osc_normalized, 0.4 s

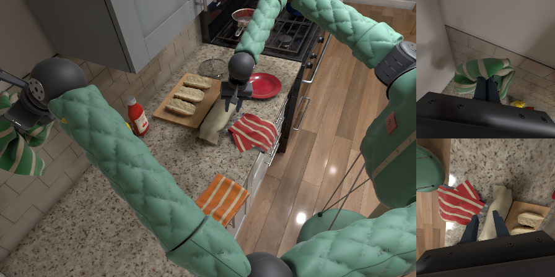R 656 -209 633, 16 -8 -98, 98 11 15, 32. L 1114 175 981, 84 -14 -53, -16 -99 0, 4. Base. Camera 631 552 1366, 11 -63 -76, -99 -8 -8

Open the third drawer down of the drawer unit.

[-0.016, 0.009, 0.011, -0.002, -0.004, 0.000, 0.42, -0.020, 0.010, 0.015, -0.002, -0.004, 0.000, 0.98, -0.647, 0.121, 0.006]
